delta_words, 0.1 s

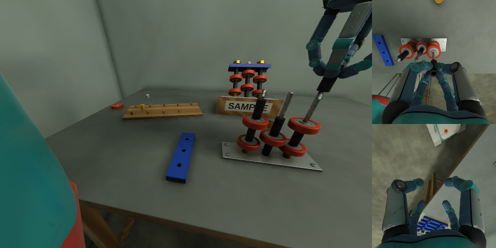R 398 -3 -87, 0 100 0, 42 0 91, 57, tips 0 -35 123, 35 0 123, 0 35 123, -35 0 123. L 233 23 211, -1 100 0, 83 1 56, 9, tips 0 11 122, 12 0 122, 0 -11 122, -11 0 122. Base. Head 44 30. Camera 215, 0 50 87, 100 0 0

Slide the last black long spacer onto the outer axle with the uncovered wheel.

R right 0 open 1t500500500i500500500m500500500r500500500 L down 5 close 9t500489493i483501490m500517490r518501490 B500500500
